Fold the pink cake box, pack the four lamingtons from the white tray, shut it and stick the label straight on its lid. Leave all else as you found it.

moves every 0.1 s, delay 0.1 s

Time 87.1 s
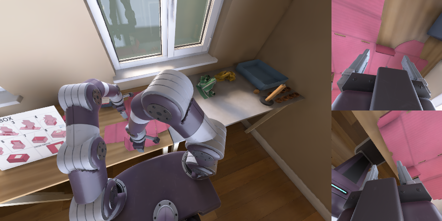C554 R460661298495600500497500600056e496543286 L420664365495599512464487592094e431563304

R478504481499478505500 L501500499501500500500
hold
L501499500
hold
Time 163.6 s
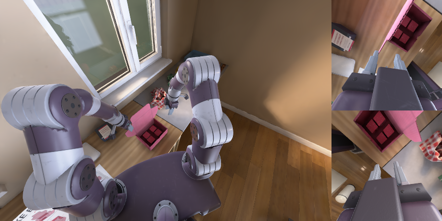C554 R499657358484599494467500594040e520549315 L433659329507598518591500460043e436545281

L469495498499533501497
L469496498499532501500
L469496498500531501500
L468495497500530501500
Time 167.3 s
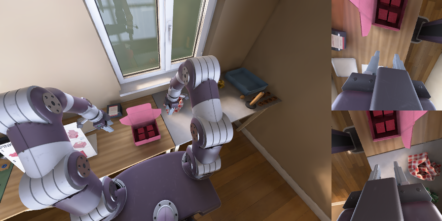C554 R500657358484599494467500594040e521549315 L410656328516599506534500406040e422549283

hold
hold
hold
R484504512 L504504520500500500497
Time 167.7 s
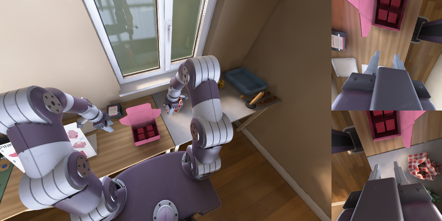C554 R500657358484599494467500594040e520549315 L410656328516599506534500406040e421548282

R469508526 L508509540500501500497
R463512533 L509512549
R464515531 L509514547501501500500
R471521523501501501500 L508520537
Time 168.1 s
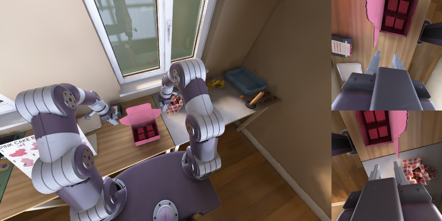C554 R487661368485599493467501594040e514556322 L413660344516599505533499406037e421555292

R479527515501501501490 L507528525501501500492
R488536507 L504537514
R495541503501500501480 L502541506502500500480
R498528501 L501528502
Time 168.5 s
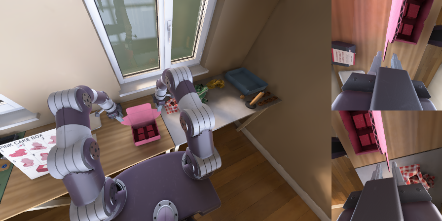C554 R479675374484599493468501595015e508567331 L415674355516599504532499405015e421568303

R500510499501502501500 L501510499501498500500
R501501494501512501500 L503502494500489500500
R501499491501522500500 L505502491500478500500
R501499490500526500500 L506502490500473500500
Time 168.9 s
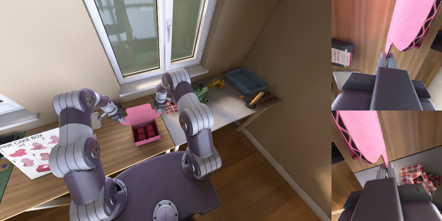C554 R479680373483598496480500598010e507571333 L416679354516598507542500409009e421571305

R500499490500526500500 L506499492500473500500
R500499489500526500500 L507499492500473500497
R499500489500527501497 L508499492500473500508
R497500489500527501503 L508499493500473500500
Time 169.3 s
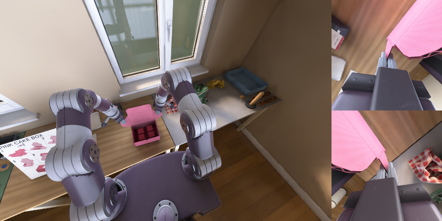C554 R480680369483598504519500598011e506567330 L418679351511598514575501434007e423568302

R495500490499525500497 L508499494499475500500
R497501494499516500496 L506500497499485500500
L503500499500495499500
hold
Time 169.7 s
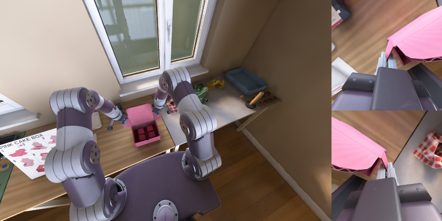C554 R479679367485598509547500588010e505565327 L420679349507598516591500458008e426565302

hold
R500499499500500500500 L500499499500500500500
hold
hold
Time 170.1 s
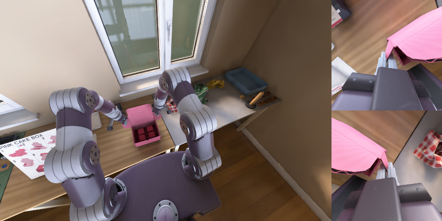C554 R479679367485599508547500588010e505565327 L420679349507598516591500458009e426565301

hold
hold
R495500493500520501500 L508500498500479500500
R490501488500540501500 L516500497500459500500
R489502488500541501500 L517500498500459500500
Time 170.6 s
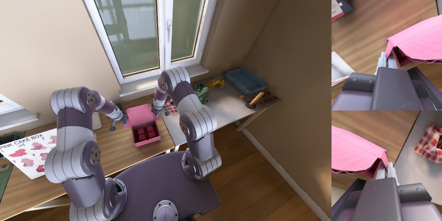C554 R478679365487598511564500577010e504564326 L422679348504598517598500478009e427564301

R490502492500532501500 L513500501500467500500
R490502495499528500500 L510501502500471500500
R490502496500527500500 L510500503500473501500
R490501496500527501500 L510500503500473501500
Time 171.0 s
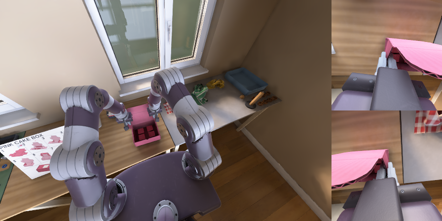C554 R473680362494599516593500537010e498563323 L428679349495598517596500527008e434563302

R490500496500526501514 L509499503500474500516
R496488499500513501500 L503486501500486499500
R504472502499498502510 L496471498500501498518
R511469504496499504500 L489469496500501494500
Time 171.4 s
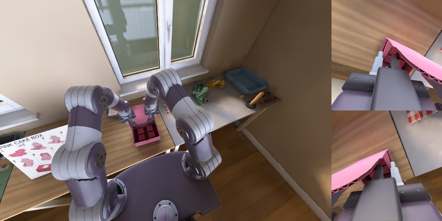C554 R471676361497599517599501512032e496563320 L430675349492599515586499552032e438563301

R515475506494509506505 L485475497500491491505
R517485510492520509500 L481485498499480488500
R518493513490527510504 L479493500498474486504
R518498514489529510500 L478498500497471485500
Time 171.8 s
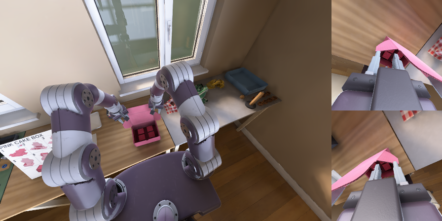C554 R477667365488599509599512492041e504556321 L423666349504599514574488567041e431556297

R517500513488530510506 L479499500497470485506
R516503511487530509500 L481503499495469486500
R514507510487530508500 L483507500494470486500
R512512509486530506500 L485512501492470486500
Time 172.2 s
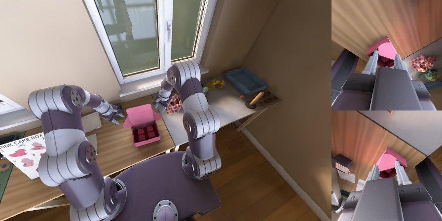C554 R484668371476597498582519447047e512559327 L414667349520597513533481593047e421560297

R511515509485529506503 L487515501491471487503
R509518509485528506500 L488517502491472487500
R508519509485526506500 L489519502492474487500
R506526508487521506500 L491526503494479487500
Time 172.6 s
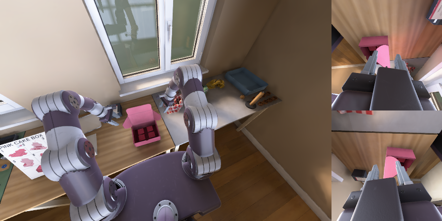C554 R488675375465593488550508414050e518568335 L408674350534593512487492599050e411569300

R502533507491514507500 L493533504497485489500
R501525504495508505500 L496525503499492493500
R501510501499503502500 L499510501
L501500498501499500500
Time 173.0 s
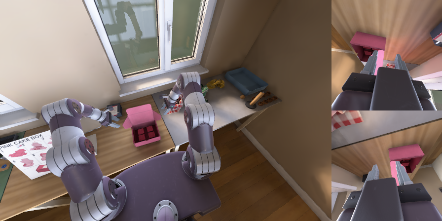C554 R490686378456588484532499405050e522581343 L405685351545588514468501595050e403582303

hold
hold
hold
hold
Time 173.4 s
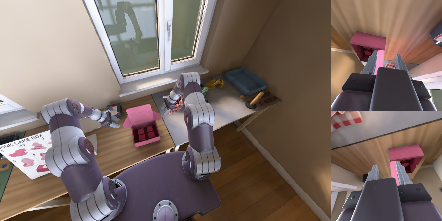C554 R489686378456588485532500405050e522581343 L405685352544588515467500595050e403582304

hold
R490507495499502503500 L509507506501502498500
R479514490497503505500 L519513511501504495500
R477514484497502507500 L526513506501503493500
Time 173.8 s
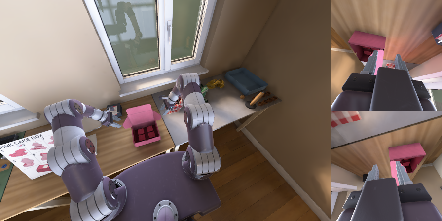C554 R486689377453587484531499405050e521582344 L408687354547587515469500595050e403584305

R478508479497501508500 L529509498502501492500
R477505476497501510500 L532506494504500490500
R475503478497501511494 L533503496504500488494
R476502485498500509500 L528502501503500490500
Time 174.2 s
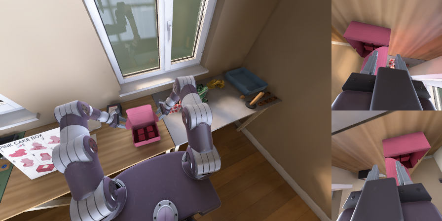C554 R476693368442580481529498404050e518587344 L421691353558580516472501596050e406589307

R479502492498500507482 L521502505502500494484
R487502498 L512502505
R494501501500500501477 L505501504501500499478
R497499505 L500500505
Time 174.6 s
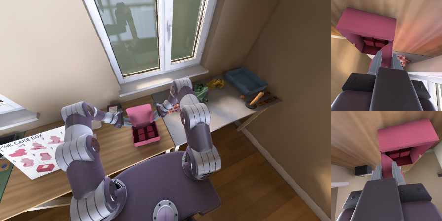C554 R469694366436574480529498404016e515590344 L428692355564575518472501596016e408592309

R498499506 L498500506500499500497
R499499505 L498500505
L499499502500500500503
hold
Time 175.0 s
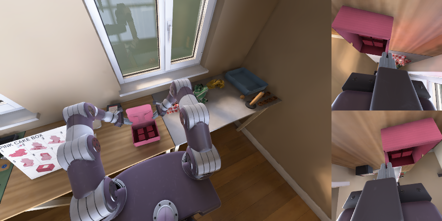C554 R468694368437575479529498404005e514592344 L428692357565574518472501596004e408594310

L500499500
hold
hold
R500500497507500503500 L501500497508499503500
R501500495514500505500 L502500494515499505500
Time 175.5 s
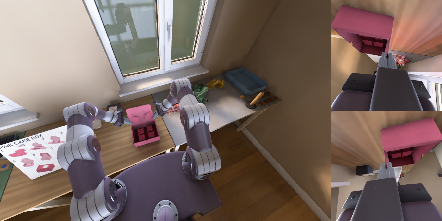C554 R468694368436574481529500404005e514592344 L428692358564574519472499596005e408594310

R502501492517500505500 L503500492517500505500
R502501493518500505500 L503500492517500505500
R501502493518500505500 L502500493517500505500
R501503494517501505500 L502501493517500505500
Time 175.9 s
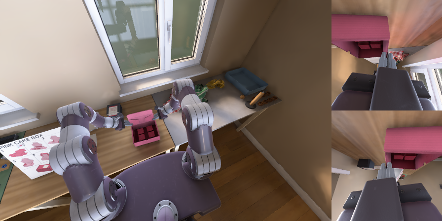C554 R469694366430572499528526408005e516589341 L428693355558572538473474593006e408590306

R501504493517500505500 L502501493517500505500
R501504494516500505500 L502502493516500505525
R501503496510500503500 L498502492511500503500
L494501490504499501534
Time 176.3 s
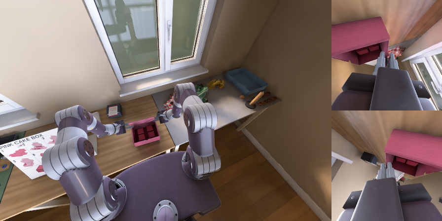C554 R469695364425564515525549417005e517591337 L429694352554565554476451584028e408590303

L489499489500498502500
L486494487498497505507
L484479487495496509500
L485465488492494511507
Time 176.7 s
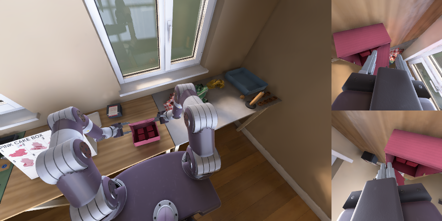C554 R470695364425564516525550417006e518591337 L424692347548568555476450583055e405588299

L491458494487494511500
L498456501482495511507
L503460506481496509500
L504462509482496508500
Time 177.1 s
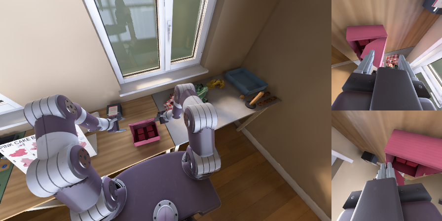C554 R469696364425564516525550417005e518592337 L420674346531585543475464590069e413566294

L508467509483496508505
L514471508482497510500
L520477508482497512500
L529487507483497513500
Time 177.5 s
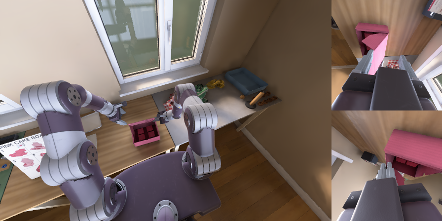C554 R470696364425564516525550417005e518592337 L425661349518596521474484595074e425553294

L539495506485497513500
L545500503489498511500
L543504499493499507500
L528509491496500503500
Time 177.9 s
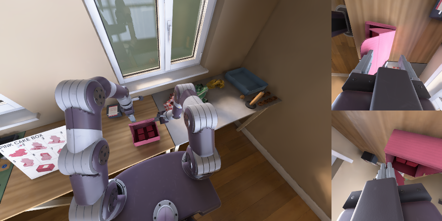C554 R469696363425564516525550417005e517591337 L442660351501600502472498596074e439555298

L511512486498500500500
L504515485498500500500
L503517486498500500500
L503518488498500500500
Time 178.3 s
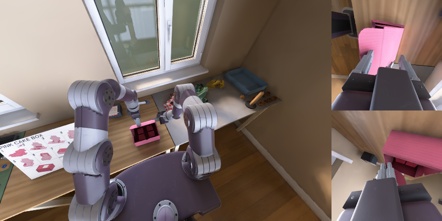C554 R469696363425565516526550417006e517592337 L448665346499600498471502596074e445557300

L502519490
L501520493499500500500
R500498499500500501497 L500521496499500500491
R500498499499500500505 L498521502499500501500
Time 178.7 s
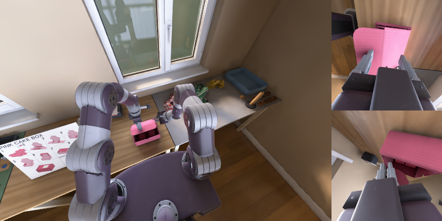C554 R469696364425564517525551418008e517592337 L449673343499600494472506596075e446560303

L497518505499500501500
L497511505
hold
hold
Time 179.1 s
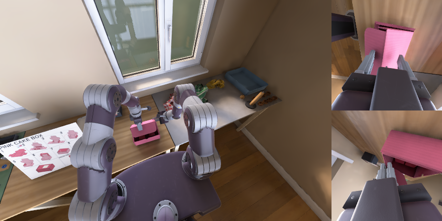C554 R469696364425565517525551418006e517592336 L448678344499600491472508596066e446566307

hold
R500498497499500501500 L499501500
hold
hold
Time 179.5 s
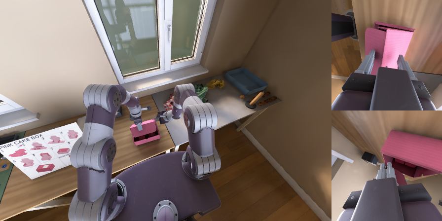C554 R469696364425564517525551418006e517592336 L448678344499600492472508596066e446566307

R499498498 L500505498501499500496
L500509495501499500491
L501511494502499500500
R501498498500500500524 L501510494
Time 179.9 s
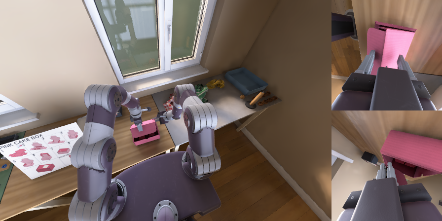C554 R469696364425564517525551418007e517592336 L448680343499600492471508595066e446567307

R506500497505500501500 L500507496501499500500
R511501495510500502537
R516500495507501500500
R518498496500502496500
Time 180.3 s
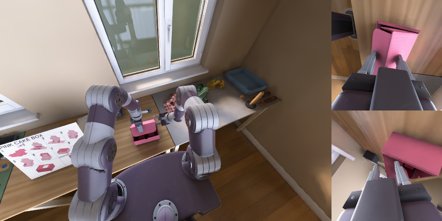C554 R473697362424561523524559423044e519593336 L449683342499600493470507595058e446568308

R515499495490502491500
R511502493482502488500
R506507490477502487500
R503511487475502486500
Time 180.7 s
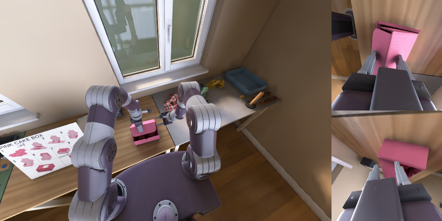C554 R479697360434574513528541413044e521588336 L449683342499600493470507595058e446568308

R500513485474501486500
R500513485475501487500
R500512490484501492500
R500511496
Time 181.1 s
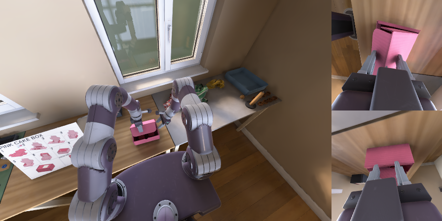C554 R479703355448584485531502405044e515587342 L449683342500600493470507595057e446568308

R500509498500500499500
R500507499 L500501499501500500493
R500504499 L500503499507500500500
L500505497513500500496
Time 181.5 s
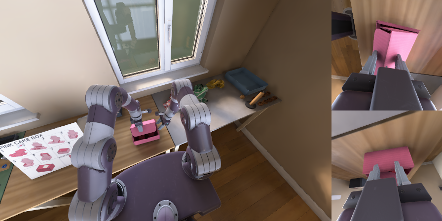C554 R479706355449585484531500405044e514591343 L449683342500600494470505595051e446568308

L500505497516500499500
L501505497516500498500
L501507497516501498500
L500510495517501500500
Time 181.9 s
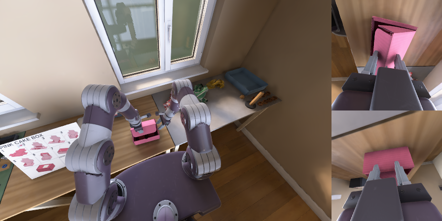C554 R479706355449584484531500405044e514591344 L449685341502598518471484594048e446565305

L499508497511501500500
L499503499
L499500500
hold
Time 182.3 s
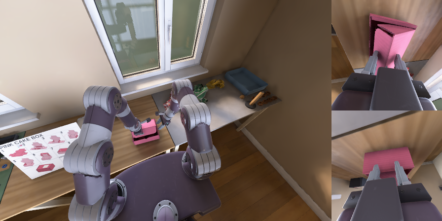C554 R479706355449584484531501405044e514591344 L449688340502595530472472592048e446566305

R500499499500500500500
hold
hold
R499499499
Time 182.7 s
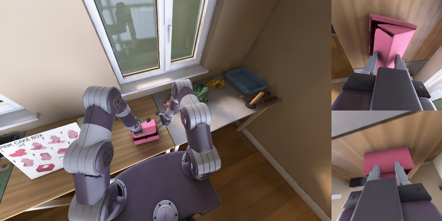C554 R479706354448584484531501405044e515591343 L449688340502595530472472592048e446566305

hold
L500503498503500500500
R499501499500500499500 L501513495512501499500
R499502498 L502520492518502499500
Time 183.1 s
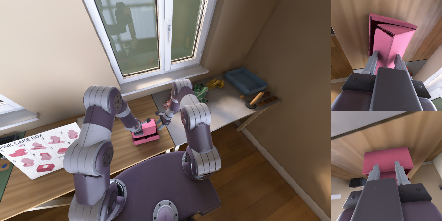C554 R479706355449584484531501405044e515591343 L449689340502594534472468591048e447566305

L502518493515502499500
L501514494507501500513
R500502498499500499500 L502511490501500500500
L504511486496500500520
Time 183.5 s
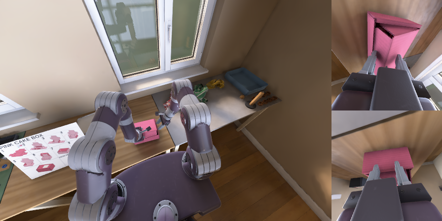C554 R479706355449585484531501405044e514591343 L450696337504587549473454584062e448576309

L504512484492499500500
L504512487490499500503
L503512490490499500500
L502511493491498500500
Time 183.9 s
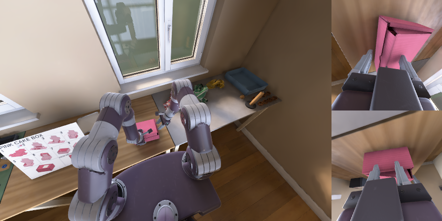C554 R479706355449585484531501405044e514591343 L452701331503592539472463589078e450579310

L501510495491499500500
L500508497493500500500
L500507498496500500500
L500505499
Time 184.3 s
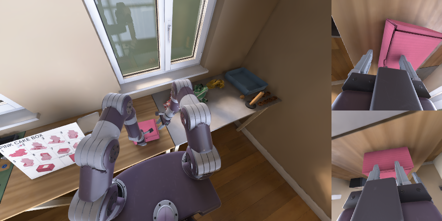C554 R479706355449585484531501405045e514591343 L452706330502596528471474592078e451581311

hold
hold
R507485501500498499500 L495478502502500500500
R515469506501495498495 L488459506504500501492
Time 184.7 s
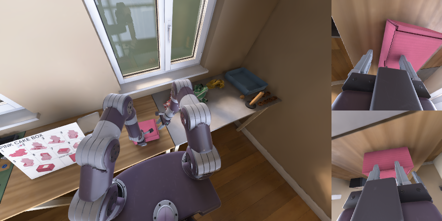C554 R479706354449585484531500405045e514591343 L452706330502596528471474592078e451582312

R518467511504489497500 L474460515509500503500
R517477515506483496488 L459474523514500506489
R515487520508477495500 L449481530518499507500
R515494524509472494482 L444485533519499508492
